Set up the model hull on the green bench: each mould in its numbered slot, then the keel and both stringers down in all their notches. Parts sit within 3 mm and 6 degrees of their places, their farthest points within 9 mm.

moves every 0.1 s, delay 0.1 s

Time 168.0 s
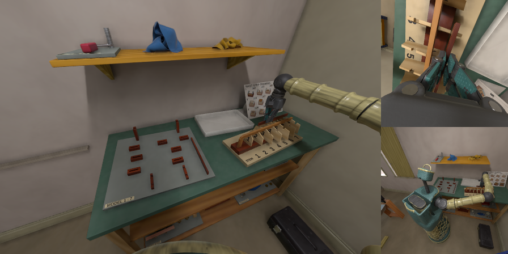C535 R624606423501600499456502590007e659553308 E501536

R498499500
hold
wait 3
R499500499501499500500
R499501499
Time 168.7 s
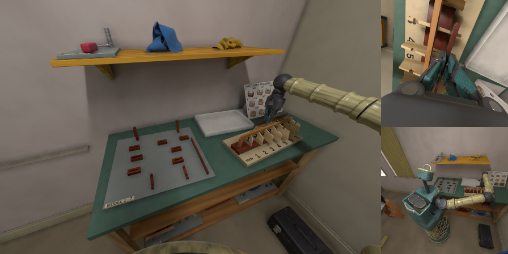C535 R624606423501600499456502590007e659553309 E501536

R499503499
R499505500
R499505500
R499505500
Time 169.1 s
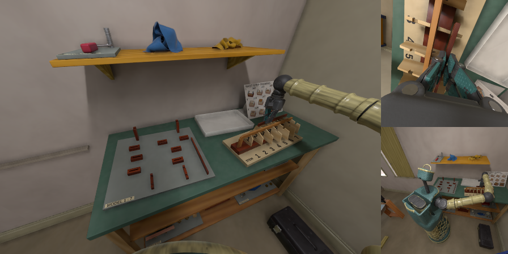C535 R624607423500600499455501589007e660553308 E501536

R499505499
R499505499
R499505500
R499505500
